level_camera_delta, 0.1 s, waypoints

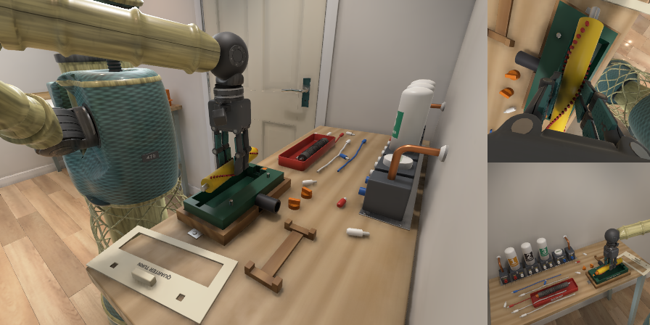R -34 228 510, 0 100 -1, -87 0 49, 36. Camera 335, -1 41 91, 100 3 0

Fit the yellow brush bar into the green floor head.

R498508504501515500490
